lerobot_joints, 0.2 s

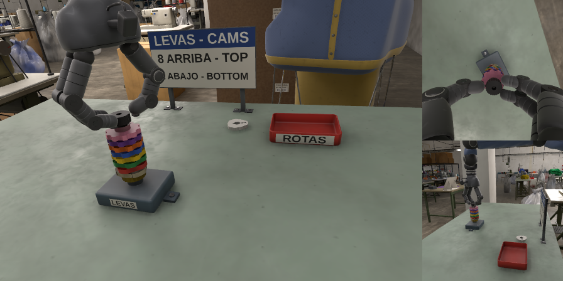R joints 109 19 -107 79 -83 19 161, 885 -76 148, 0 0 -100, 98 -22 0, 29, tips 0 -26 158, 15 25 160, -15 26 160. Torso joints 624. Camera 1140 293 315, -70 -54 -46, -58 81 -8
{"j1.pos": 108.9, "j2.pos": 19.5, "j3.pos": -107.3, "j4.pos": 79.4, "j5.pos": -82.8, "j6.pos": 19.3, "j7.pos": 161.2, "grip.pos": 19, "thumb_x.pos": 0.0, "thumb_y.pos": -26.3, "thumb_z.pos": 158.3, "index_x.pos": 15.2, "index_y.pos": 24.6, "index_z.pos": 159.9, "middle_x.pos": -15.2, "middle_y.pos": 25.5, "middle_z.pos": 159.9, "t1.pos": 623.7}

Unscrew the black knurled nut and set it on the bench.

{"j1.pos": 109.4, "j2.pos": 19.4, "j3.pos": -108.2, "j4.pos": 79.6, "j5.pos": -82.1, "j6.pos": 20.0, "j7.pos": 157.8, "grip.pos": 15, "thumb_x.pos": 0.0, "thumb_y.pos": -23.4, "thumb_z.pos": 158.3, "index_x.pos": 15.2, "index_y.pos": 19.9, "index_z.pos": 159.8, "middle_x.pos": -15.2, "middle_y.pos": 24.0, "middle_z.pos": 159.9, "t1.pos": 624.0}
